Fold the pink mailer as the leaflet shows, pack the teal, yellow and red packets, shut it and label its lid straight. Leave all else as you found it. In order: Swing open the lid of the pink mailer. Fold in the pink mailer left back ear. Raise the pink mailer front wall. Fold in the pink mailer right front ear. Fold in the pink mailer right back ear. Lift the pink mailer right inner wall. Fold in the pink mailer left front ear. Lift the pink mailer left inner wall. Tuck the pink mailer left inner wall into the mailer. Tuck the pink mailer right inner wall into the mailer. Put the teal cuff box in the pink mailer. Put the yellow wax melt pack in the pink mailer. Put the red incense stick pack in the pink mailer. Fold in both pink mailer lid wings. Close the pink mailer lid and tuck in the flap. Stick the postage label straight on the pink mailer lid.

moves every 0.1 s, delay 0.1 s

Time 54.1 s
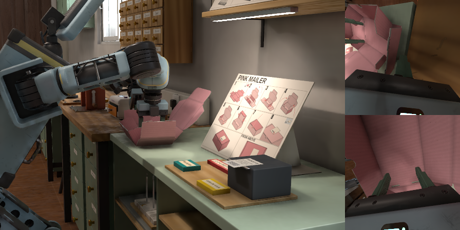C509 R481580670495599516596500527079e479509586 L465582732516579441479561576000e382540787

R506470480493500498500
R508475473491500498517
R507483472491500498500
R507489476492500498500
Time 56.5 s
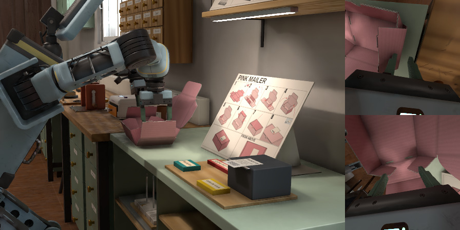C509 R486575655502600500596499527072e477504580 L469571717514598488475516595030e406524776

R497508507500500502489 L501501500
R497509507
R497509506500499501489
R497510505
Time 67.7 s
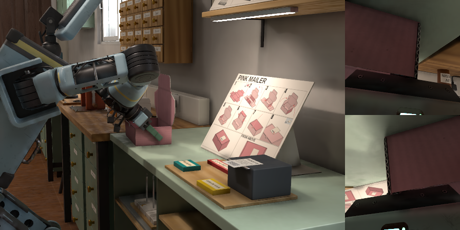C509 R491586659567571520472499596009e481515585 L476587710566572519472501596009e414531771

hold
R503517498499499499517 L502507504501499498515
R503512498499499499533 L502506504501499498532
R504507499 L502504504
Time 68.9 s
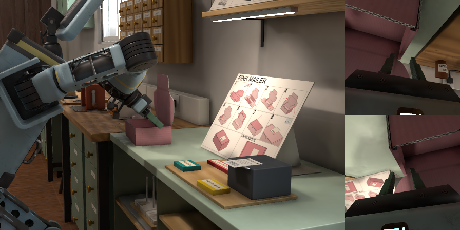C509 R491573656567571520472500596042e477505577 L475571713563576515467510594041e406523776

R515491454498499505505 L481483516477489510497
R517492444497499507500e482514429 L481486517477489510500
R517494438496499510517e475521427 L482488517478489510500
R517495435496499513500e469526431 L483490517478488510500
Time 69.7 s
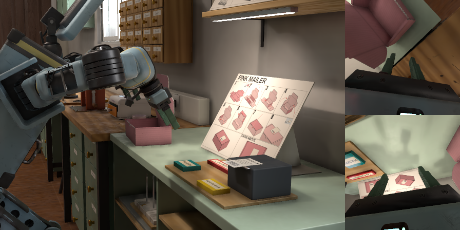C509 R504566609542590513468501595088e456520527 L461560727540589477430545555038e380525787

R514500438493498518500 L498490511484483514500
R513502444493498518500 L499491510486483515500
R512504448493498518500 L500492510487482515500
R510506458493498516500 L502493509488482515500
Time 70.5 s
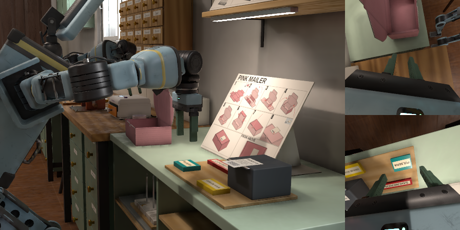C509 R513568572500600500463500593089e454523524 L462553735520588457402519493031e383524786

L508497505492482515500
L505499503495489509500
L502500501499496503500
hold
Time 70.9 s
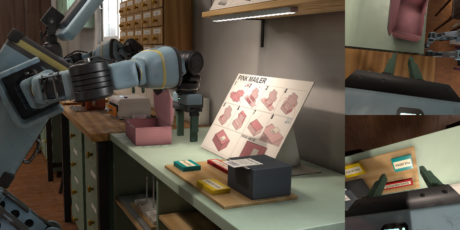C509 R513568572500600500463500593089e454523524 L464551736514586452404500472031e386523785

hold
hold
hold
R499500500
R499500499 L499499500
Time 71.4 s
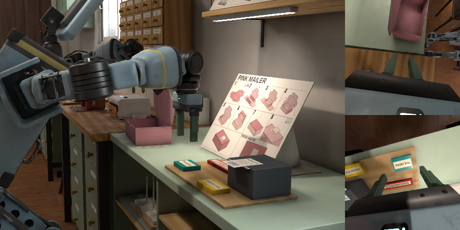C509 R513568572500600500463500593089e454523524 L464551736514587452404500472031e386523785

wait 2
R500500500
hold
R500505500
R500513500
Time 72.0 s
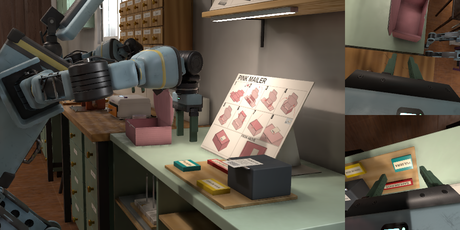C509 R513568572500600500463500593089e454523524 L464551736514587452404500472031e386523785

R501523500e499502499
R501531500
R501532500
R500530500
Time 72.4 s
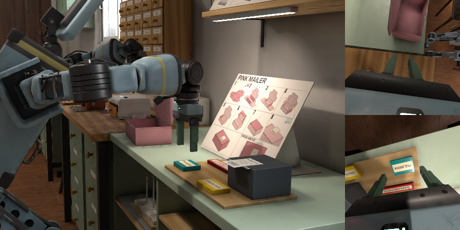C509 R513578572500600500463500593089e454526523 L464551736514587452404500472031e386523785

R500525500
R500520500
R500513500
R500506500
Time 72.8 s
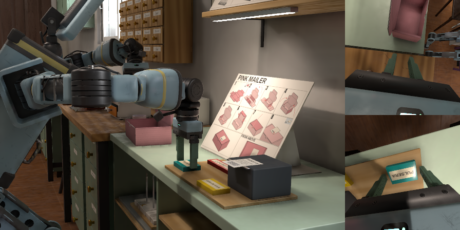C509 R513588572500600500463500593089e454528523 L464551736514587452404500472031e386523785

hold
hold
R500500500500500500497
hold
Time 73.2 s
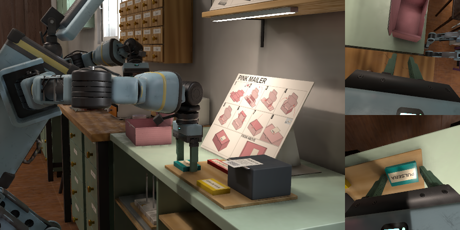C509 R513589572500600500463500593086e454528523 L464551736514587452404500472031e386523785

R500500500500500500497
hold
R500500500500500500497
hold
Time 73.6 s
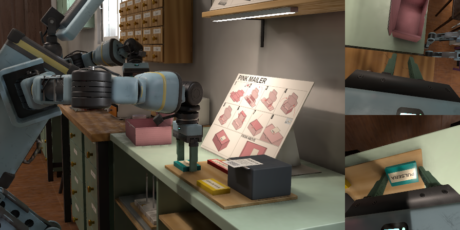C509 R513589572500600500463500593080e454528523 L464551736514587452404500472031e386523785

R500500500500500500497
hold
R500500500500500500497
hold
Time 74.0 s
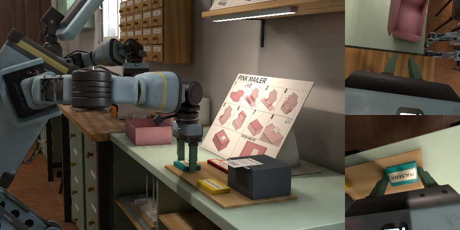C509 R513589572500600500463500593075e454528523 L464551736514587452404500472031e386523785

R500500500500500500497
hold
R500500500500500500497
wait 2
R500497500500500500497
R500494500
R500492500500499500500
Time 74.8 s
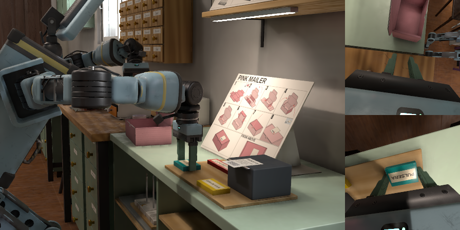C509 R513588572500600500463500593074e454528523 L464551736514587452404500472031e386523785

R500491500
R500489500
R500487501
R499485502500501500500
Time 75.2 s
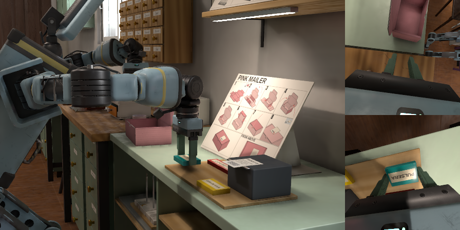C509 R513584572500600500462500593074e454527523 L464551736514587452404500472031e386523785

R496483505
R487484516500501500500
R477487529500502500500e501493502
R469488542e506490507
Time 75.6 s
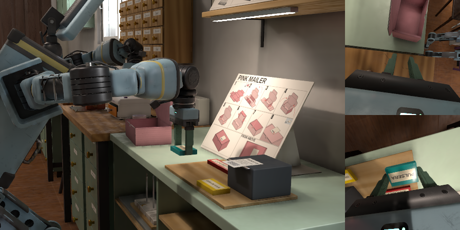C509 R507577579500600500464500593074e454525524 L464551736514587452404500472031e386523785

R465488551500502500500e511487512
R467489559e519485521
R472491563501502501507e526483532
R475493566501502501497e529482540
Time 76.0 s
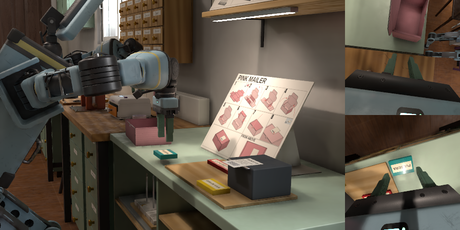C509 R494572602500600499467501594071e462519533 L464551736514587452404500472031e386523785

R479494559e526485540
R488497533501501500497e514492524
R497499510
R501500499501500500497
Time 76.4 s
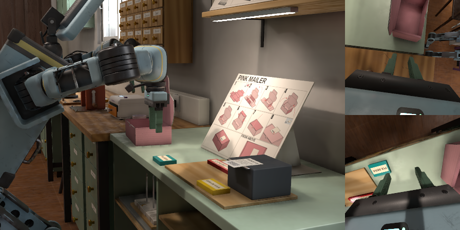C509 R488571618500600500468501595066e469514544 L464551736514587452404500472031e386523785

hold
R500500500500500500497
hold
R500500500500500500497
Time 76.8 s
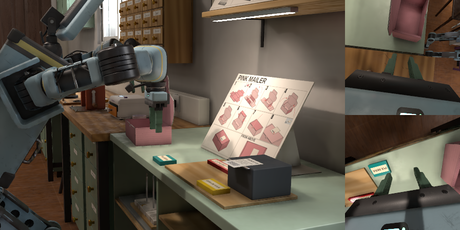C509 R488571618500600500468500595060e468514544 L464551736514587452404500472031e386523785

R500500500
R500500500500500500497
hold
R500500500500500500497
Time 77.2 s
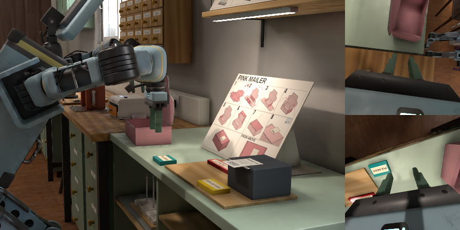C509 R488571618500600500468500595054e468514544 L464551736514587452404500472031e386523785

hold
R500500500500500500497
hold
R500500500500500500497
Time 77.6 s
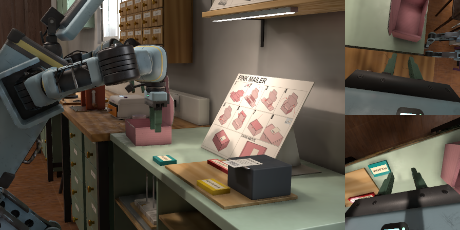C509 R488571618500600500468500595048e468514544 L464551736514587452404500472031e386523785

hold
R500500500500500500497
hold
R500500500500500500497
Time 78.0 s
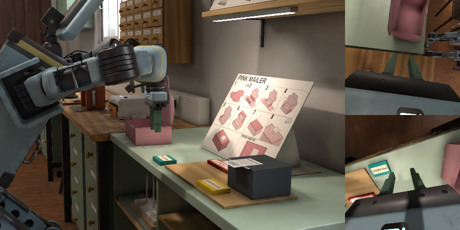C509 R488571618500600500468500595042e468514544 L464551736514587452404500472031e386523785

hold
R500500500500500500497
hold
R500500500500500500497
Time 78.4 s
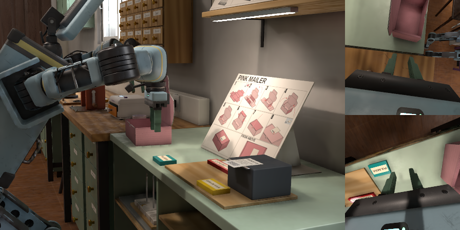C509 R488571618500600500468500595036e468514544 L464551736514587452404500472031e386523785

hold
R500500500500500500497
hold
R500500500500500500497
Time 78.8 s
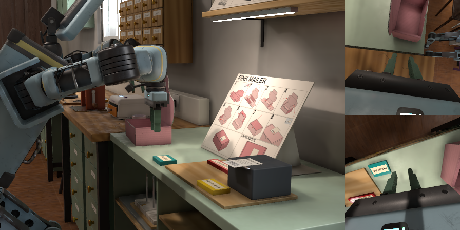C509 R488571618500600500468500595030e468514544 L464551736514587452404500472031e386523785

R500500499
R503502492
R506504482500499500515
R508506475
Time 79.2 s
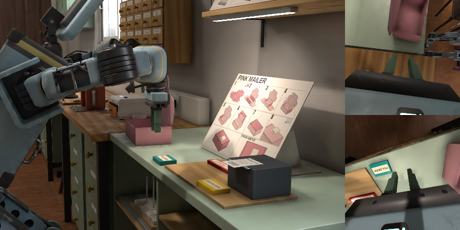C509 R489572614500600500468500595027e467516541 L464551736514587452404500472031e386523785

R509506473500499500536
R509506473500499500500
R509506473500499500540
R509505475500499500540
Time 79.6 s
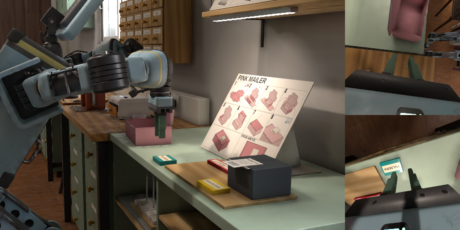C509 R493574603500600500466500594045e462520532 L464551736514587452404500472031e386523785

R508505476500499500538e488505486
R505503484e492500492
R502501493e497501497
hold
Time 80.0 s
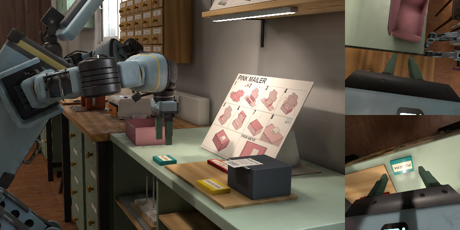C509 R495576596500600501465500594083e458522528 L464551736514587452404500472031e386523785

hold
R501511500500499500500
R501522500
R500528500
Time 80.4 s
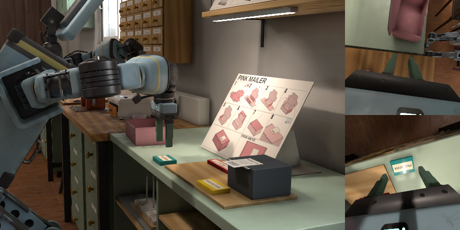C509 R496580596500600500465500594083e459523528 L464551736514587452404500472031e386523785

R500527499
R500524499
R500519500e501501501
R500511500e501500501
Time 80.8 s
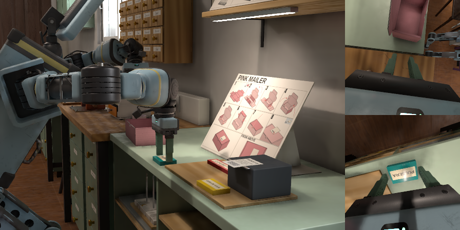C509 R496590596500600500465499594083e459526529 L464551736514587452404500472031e386523785

hold
hold
R500499500500500500496
hold
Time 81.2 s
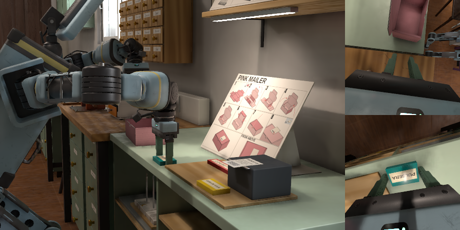C509 R496591596500600500465500594079e459526529 L464551736514587452404500472031e386523785

R500500501500500500496
hold
R500500500500500500496
hold
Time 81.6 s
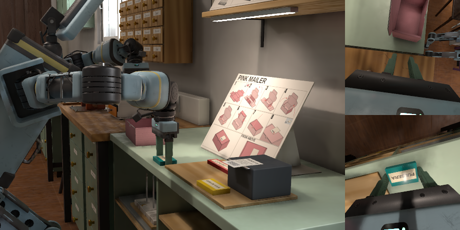C509 R496591596500600500465500594074e459526529 L464551736514587452404500472031e386523785

R500500500500500500496
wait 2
R500492500
R500484500
R500479500500499500500
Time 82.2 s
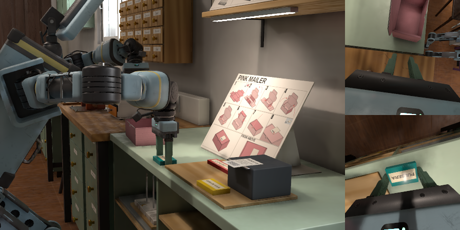C509 R496589596500600501465500594074e459525528 L464551736514587452404500472031e386523785

R500479500
R501478500
R500477500
R500477502500501500500
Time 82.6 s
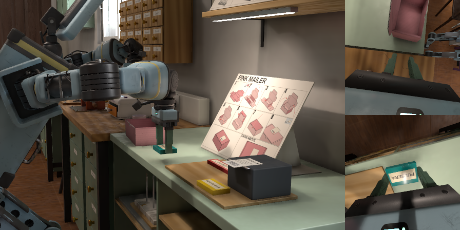C509 R496580596500600500464500593074e459523528 L464551736514587452404500472031e386523785

R499479506
R496485519500501500500e509487513
R493490534500502500500e516484522
R489493549e523484533
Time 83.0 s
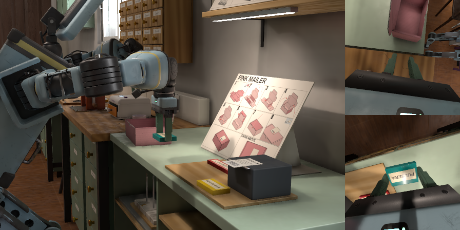C509 R494572601500600500465500594074e462518534 L464551736514587452404500472031e386523785

R486494560500502500500e527484543
R484495567e528484552
R484496568500502500500e525485557
R484497569501502500500e521487561
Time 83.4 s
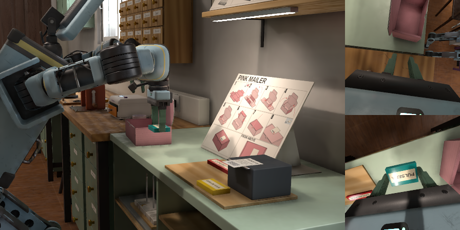C509 R488570627500600500468500595074e474511555 L464551736514587452404500472031e386523785

R484498569e516489563
R484498569501501500500
R485498567
R485499567501501500500e501497566
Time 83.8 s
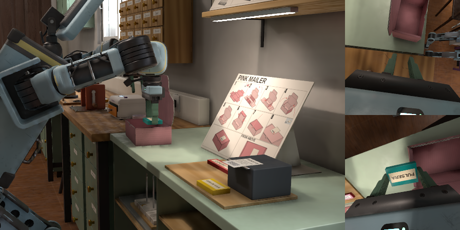C509 R481569656500600500470500595074e479508584 L464551736514587452404500472031e386523785

R485501566e495497565
R486502561501501499500e492501559
R489504550
R493507534
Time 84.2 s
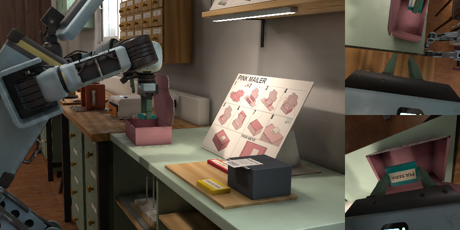C509 R475569683500600500472500596074e476508609 L464551736514587452404500472031e386523785

R497512520
R500524508
R500534502
R500536499
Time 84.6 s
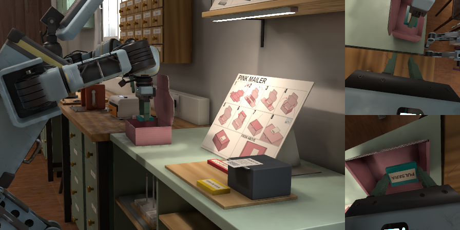C509 R473577691500600500472500596074e476514615 L464551736514587452404500472031e386523785

R500531499
R500525499
R500518500e500505503
R501509500e499500503
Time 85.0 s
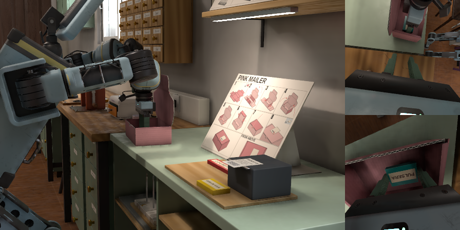C509 R473589691500600501472499596074e477519616 L464551736514587452404500472031e386523785

R501502500e500501502
hold
hold
R500501500500500500510
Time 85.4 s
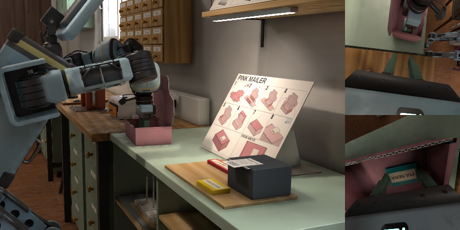C509 R473591691500600500472500596074e477519616 L464551736514587452404500472031e386523785

hold
hold
hold
R499497500
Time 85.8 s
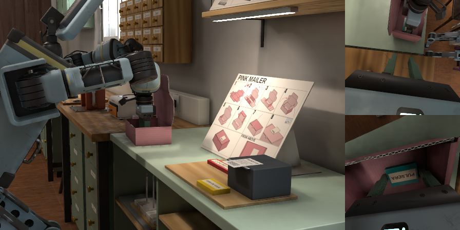C509 R473591691500600500472500596084e477519616 L464551736514587452404500472031e386523785

R500486500
R500472500
R500461500
R500456499
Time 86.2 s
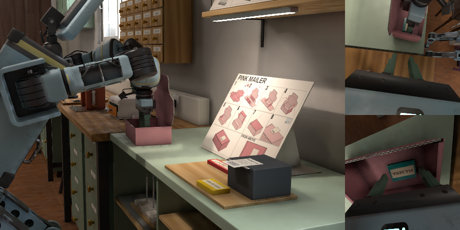C509 R473580691500600501472499596084e476514615 L464551736514587452404500472031e386523785

R501461496
R500470489499502500500
R500475473499504500500e501481474
R501476456500505500500e504481457
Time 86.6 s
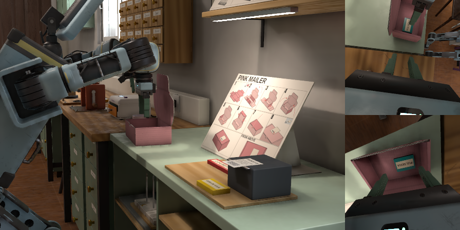C509 R473566685501600500474500597084e475507609 L464551736514587452404500472031e386523785

R502479442500505500500e504483442
R504483435499506499500
R508488432499508499500
R513492432499509499497
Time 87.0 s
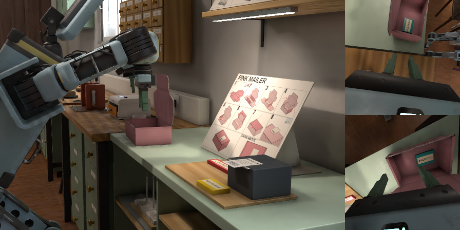C509 R475559659502600500483501599084e476501582 L464551736514587452404500472031e386523785

R517495432499511499500e490502436
R519498433498512499497e486504439
R519498433498514499500e482507442
R520499432498515498495e479512443
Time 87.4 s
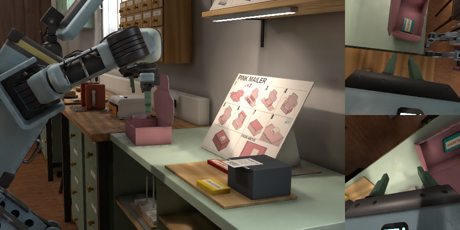C509 R483557631504600498501502600078e471504556 L464551736514587452404500472031e385523785

R521499433498515498500e480522448
R521499433498516498496e478525451
R521499433498517498500
R521499433498518497496
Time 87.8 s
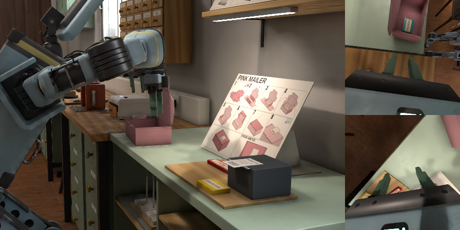C509 R492556602506600495524503597069e461513534 L464551736514587452404500472031e386523785

R522500434498518497500
R523500434498519497500
R522500434498519497500e476514477
R522500435498519497500e478512481
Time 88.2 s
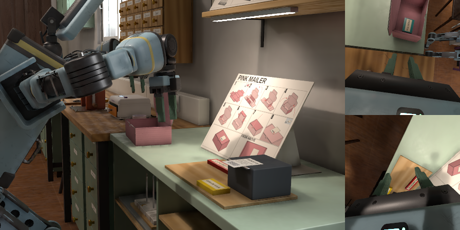C509 R501556574508599491550503587065e450521521 L464551736514587452404500472031e385523785

R522501439498519497500e485513487
R523504444498519498497
R525508449498518498500
R527512451497519497500
